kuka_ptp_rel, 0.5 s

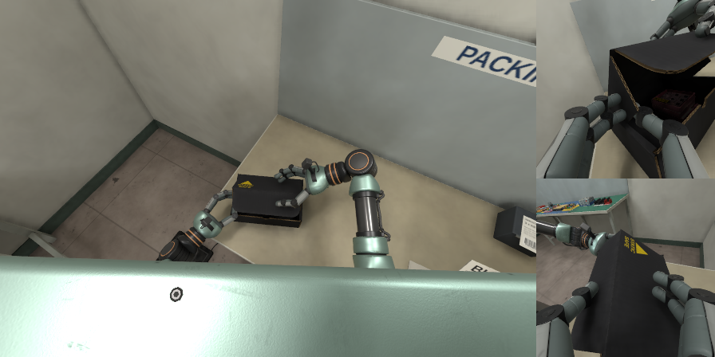R joints 1 -2 97 57 -98 15, 406 -26 973, -7 85 -52, 99 -1 -15, 75, tips 0 -47 145, 12 45 146, -12 45 147. L joints -26 4 86 126 -46 -61, 401 125 908, 79 -61 -3, -58 -75 -32, 5, tips 0 11 146, 12 -14 149, -12 -6 146. Torso joints 851. Base. Head 2 62. Camera 115 2 1593, 47 1 -88, 3 -100 0

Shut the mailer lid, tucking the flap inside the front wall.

R: PTP_REL {A1 -0.07, A2 0.00, A3 0.08, A4 0.00, A5 0.00, A6 -0.01}
R: GRIP(74.9)
L: PTP_REL {A1 -0.39, A2 0.21, A3 -0.08, A4 1.01, A5 -0.50, A6 -0.78}
L: GRIP(16.9)
L: SET_thumb({thumb_x 0.0, thumb_y 19.5, thumb_z 4.9})
L: SET_index({index_x 0.0, index_y -21.8, index_z 4.8})
L: SET_middle({middle_x 0.0, middle_y -15.8, middle_z 2.9})
